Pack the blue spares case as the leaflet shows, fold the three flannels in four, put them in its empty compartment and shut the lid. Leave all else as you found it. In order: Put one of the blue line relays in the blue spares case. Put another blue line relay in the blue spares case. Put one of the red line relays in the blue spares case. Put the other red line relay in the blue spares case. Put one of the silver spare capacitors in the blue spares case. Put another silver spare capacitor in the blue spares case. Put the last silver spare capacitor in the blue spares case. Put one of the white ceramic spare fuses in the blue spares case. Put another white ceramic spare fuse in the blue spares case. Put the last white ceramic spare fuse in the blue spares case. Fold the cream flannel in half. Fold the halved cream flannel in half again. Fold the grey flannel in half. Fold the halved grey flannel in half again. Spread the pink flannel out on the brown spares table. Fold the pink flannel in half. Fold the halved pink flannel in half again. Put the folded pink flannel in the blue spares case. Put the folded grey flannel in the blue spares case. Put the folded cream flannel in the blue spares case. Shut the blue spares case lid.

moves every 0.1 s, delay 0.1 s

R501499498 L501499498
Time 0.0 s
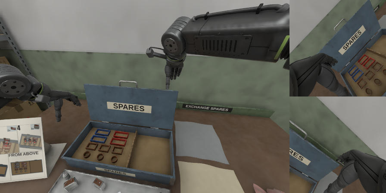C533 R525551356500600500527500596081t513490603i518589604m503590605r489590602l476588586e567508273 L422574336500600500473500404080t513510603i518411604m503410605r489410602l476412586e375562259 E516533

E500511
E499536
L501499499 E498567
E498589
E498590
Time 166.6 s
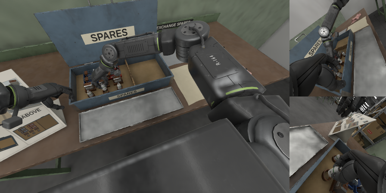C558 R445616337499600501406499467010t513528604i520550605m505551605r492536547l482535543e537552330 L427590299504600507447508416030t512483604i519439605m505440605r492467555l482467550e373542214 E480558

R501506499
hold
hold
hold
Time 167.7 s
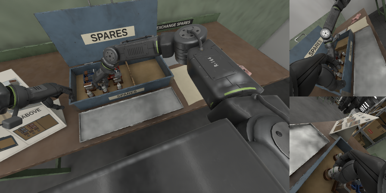C558 R445619337499600501406499467010t512528605i520550605m505551605r492536547l482535543e536554330 L427590299504600507447508416030t512483604i519439605m505440605r492467555l482467550e373542214 E480558

R502505499
R502505499
R502505499
R501505499e498501499
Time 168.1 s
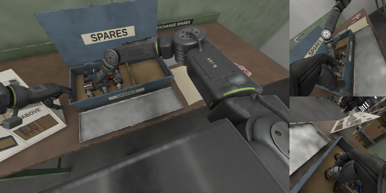C558 R445621337499600501406499467010t512528605i520550605m505551605r492536547l482535543e536555330 L427590299504600507447508416030t512483604i519439605m505440605r492467555l482467550e373542214 E480558

R501504499
R501504499
R501503500
R501502500
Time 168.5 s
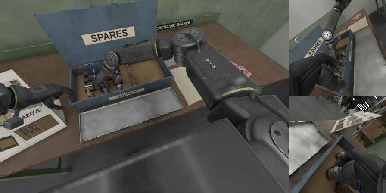C558 R445623337499600501406499467010t512528605i520550605m505551605r492536547l482535543e536556330 L427591299504600507447508416030t512483604i519439605m505440605r492467555l482467550e373542214 E480558

R501501500
hold
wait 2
Rt501507498i499497499m500496498
Rt499500500i500499500m500499500
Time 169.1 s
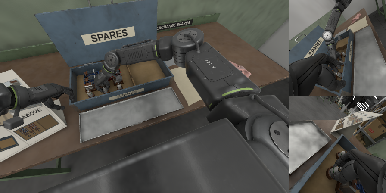C558 R445624337499600501406499467010t512528605i520550605m505551605r492536547l482535543e535557330 L427591299504600507447508416030t512483604i519439605m505440605r492467555l482467550e373542214 E480558

Rt500499500i500501500m500501500
Rt500499500i500502500m500502500
Rt500499500i500503500m500503500
Rt500498500i500503500m500503500
